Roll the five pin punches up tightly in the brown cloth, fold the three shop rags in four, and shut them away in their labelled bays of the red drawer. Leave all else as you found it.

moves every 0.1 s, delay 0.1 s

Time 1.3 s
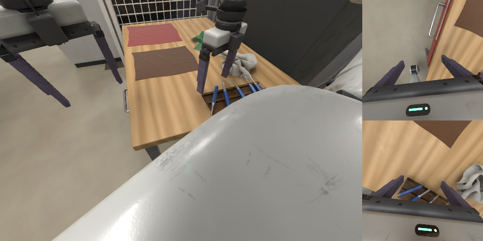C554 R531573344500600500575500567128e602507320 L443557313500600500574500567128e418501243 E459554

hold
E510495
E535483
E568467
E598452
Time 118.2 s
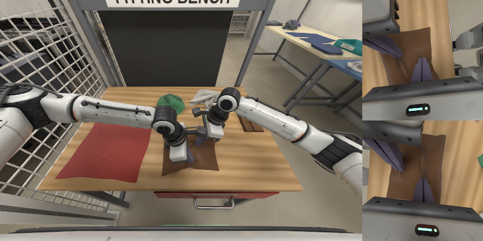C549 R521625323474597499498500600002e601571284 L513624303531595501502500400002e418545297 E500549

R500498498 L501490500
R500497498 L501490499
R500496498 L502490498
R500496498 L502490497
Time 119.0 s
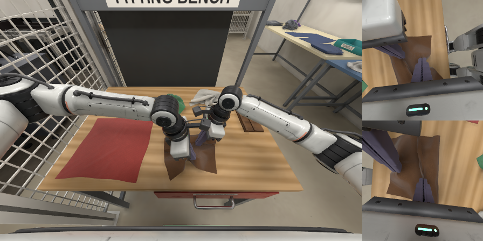C549 R521622321474597499498500600002e602570284 L514614301531595501502500400002e419540298 E500549

L501495497
R500500499 L501496496
L501497496
L501497496
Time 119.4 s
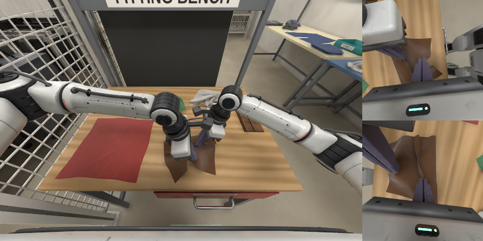C549 R521622321474597499498500600002e602570284 L514612300531595501502500400002e419539298 E500549

L500497496
L500498497
R500500499
hold
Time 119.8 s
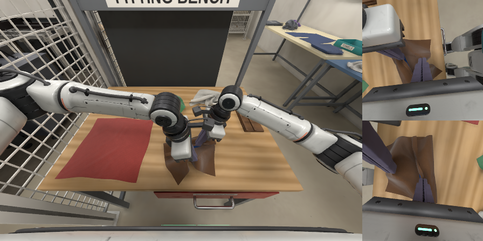C549 R521622321474597499498500600002e602570284 L515611298531595501501500400002e419538298 E500549

hold
hold
hold
R501500498500496500500 L503505498499495500500e503500501
R502499495500491500500 L505510496499490500500e507501502
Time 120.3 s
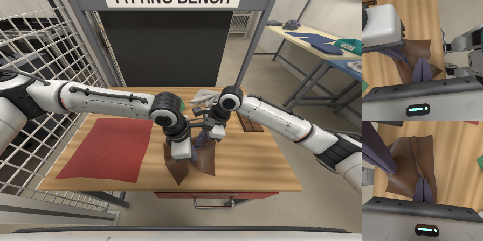C549 R521622320474597499498500600002e602570284 L515611298531595501501500400002e419538298 E500549

R502499494500489500500 L506512494500489500500
R502499493500488500500 L506511495501489500500
R502499494500488500500 L506511495500489500500
R502500494500489500500 L506511495500490500500
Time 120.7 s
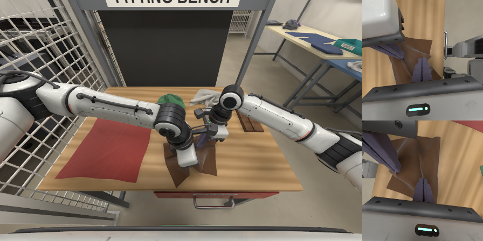C549 R522621318475597495483500598002e603569284 L517615297530595505517500402002e423539299 E500549

R502501493500494500500 L504511496500494500500
R502502492 L502512495
R502504492 L501512496
R502504492 L501511496
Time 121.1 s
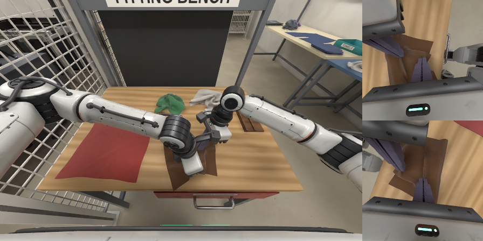C549 R523621315475597493473500596002e604569283 L519621295530595508527500404002e426543299 E500549

R501505495 L500508497
R501505497 L500504499
R500505499 L500502500500499500500
R500505500 L500502499
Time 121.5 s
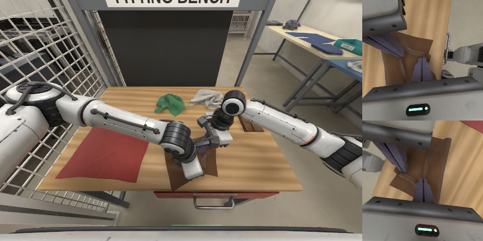C549 R523624313475597493473500596002e605570281 L519624294530595508527500404002e426545299 E500549

R499504502
R499502504 L500500500
R498500506
R498500507
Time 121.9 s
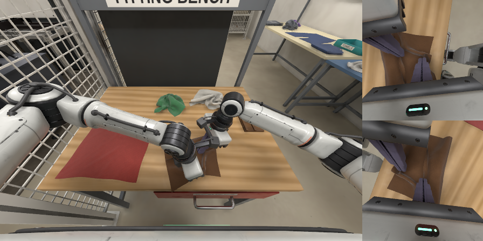C549 R523625313475597493473500596002e604571282 L519625293530595509527500404002e426546299 E500549

hold
hold
hold
R500500501
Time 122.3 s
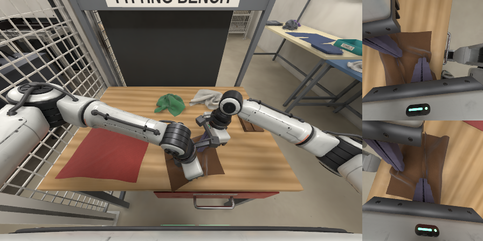C549 R523625315475597493473500596002e603570282 L519625293530595509527500404002e426546299 E500549

hold
hold
hold
hold
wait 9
